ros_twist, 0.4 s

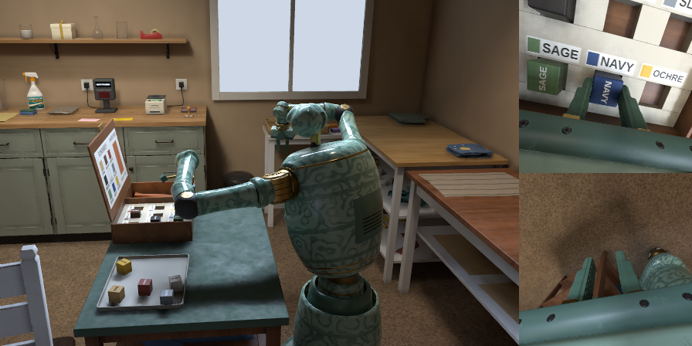R 584 -282 169, 9 -14 -99, -87 -50 -1, 30. L 524 385 71, 10 14 -98, 78 -63 -1, 35. Base. Camera -907 1364 834, 67 -67 -33, -70 -71 1

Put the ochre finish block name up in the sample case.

right_twist: {linear: {x: 0.000, y: 0.000, z: 0.000}, angular: {x: 0.00, y: 0.00, z: 0.00}}
right_gripper: {position: 0.030}
left_twist: {linear: {x: 0.001, y: 0.000, z: 0.008}, angular: {x: 0.00, y: 0.00, z: 0.00}}
left_gripper: {position: 0.050}
cmd_vel: {linear: {x: 0.000, y: 0.000}, angular: {z: 0.000}}
